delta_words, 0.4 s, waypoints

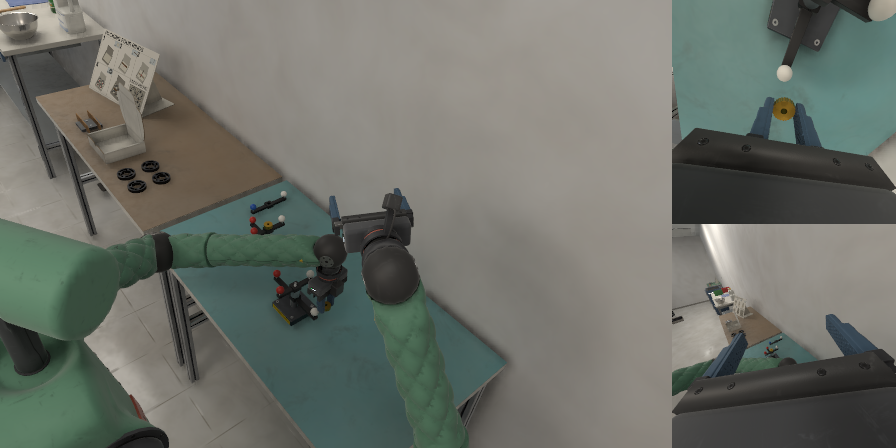R 98 577 758, -13 7 99, 98 -11 14, 110. L 54 1114 965, 0 100 0, 67 0 74, 28. Base. Camera 2125, 5 64 76, 100 -7 0

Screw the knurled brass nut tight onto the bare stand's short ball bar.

R left 1 away 1 tipaway 0 L left 77 up 18 away 75 ccw 13 close 28 B500500500
